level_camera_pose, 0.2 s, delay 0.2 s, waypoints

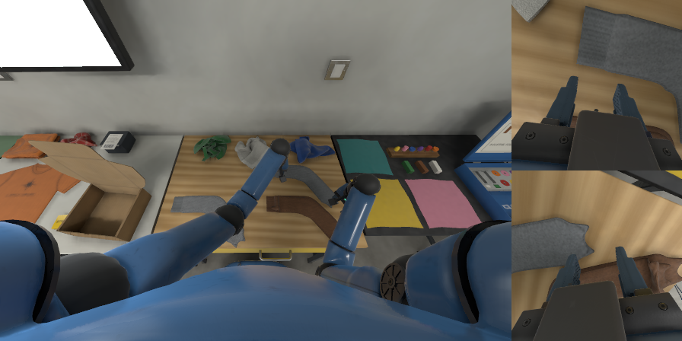R 370 714 299, 3 99 10, 51 7 -86, 51. L 93 711 457, 0 99 12, 100 0 0, 51. Base. Head 0 56. Camera 1571, 0 83 56, 100 0 0
R593679325503599510551507414051 L523678364500599512600500500051 B500500500 E500500

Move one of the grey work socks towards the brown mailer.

R590683338501600500549500413051 L524683378500599512600500500051 B499499500
